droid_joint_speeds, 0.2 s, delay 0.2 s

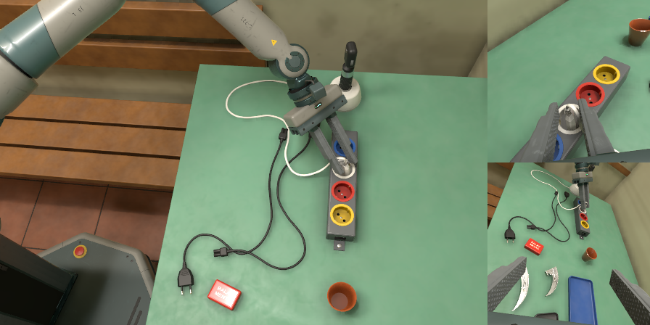R joints 52 34 -26 120 -95 84 -38, 576 -72 267, 24 78 -58, 91 3 41, 128. L joints -66 118 30 85 -4 18 -83, 721 478 69, 62 -42 -66, -56 -83 0, 30. Torso joints 662. Camera 736 -14 1026, -22 40 -89, 94 32 -9

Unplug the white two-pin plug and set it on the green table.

[0.00, 0.01, 0.01, 0.01, 0.00, 0.00, 0.00, 0.00, 0.14, 0.01, -0.10, 0.05, -0.03, 0.00, 0.06, 1.00, 0.000]
